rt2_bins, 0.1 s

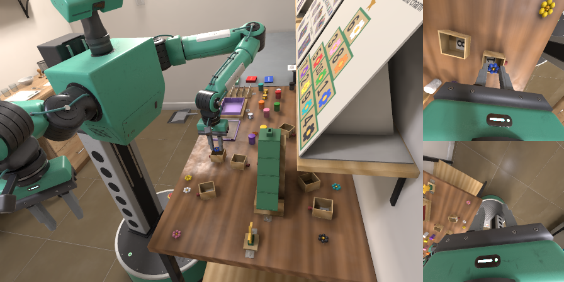R 333 -483 317, 0 0 -100, -65 -76 0, 41. L 372 85 59, 1 1 -100, -99 -14 -1, 26. Base. Camera 781 -629 697, -41 69 -59, 90 41 -14

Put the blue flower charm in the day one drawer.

0 128 128 128 128 128 128 161 129 129 127 128 128 128 255 128 128 128
